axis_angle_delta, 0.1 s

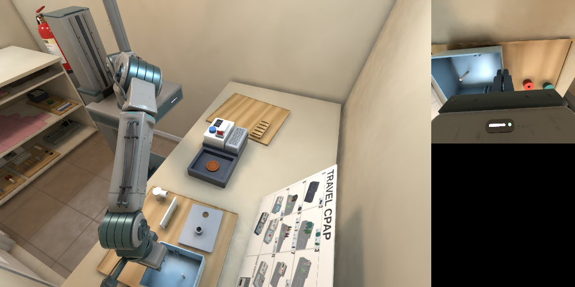R 507 -500 53, 1 0 -100, -99 -13 -1, 2. Base. Camera 749 -572 679, -32 63 -71, 90 43 -2

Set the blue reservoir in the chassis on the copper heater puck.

position: 0.0 0.0 0.4; gripper: 0.0
